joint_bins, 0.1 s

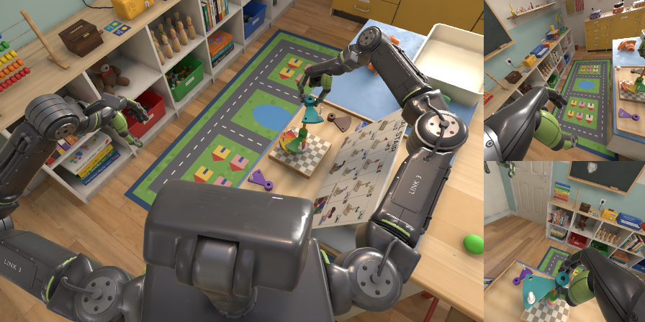R joints 103 42 -102 55 140 -77 -36, 569 -240 1043, -31 25 -92, 62 78 0, 22, tips 14 27 124, 24 64 125, 6 65 125, -10 42 56, -22 42 51. L joints 91 66 -53 121 89 -87 61, 424 216 1147, 0 -34 -94, -100 0 -1, 63, tips 15 -8 125, 24 -86 126, 6 -86 125, -10 -40 66, -21 -39 59. Torso joints 393. Base. Camera -59 -35 1713, 54 1 -84, -7 -100 -6

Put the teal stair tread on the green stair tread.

128 130 128 132 127 132 129 20 128 128 128 128 128 128 128 128 128 128 128 128 128 128 128 128 128 128 128 128 128 128 167 128 128 128 128 128 128 128 128 128 128 128 128 128 128 128 128 128 128 128
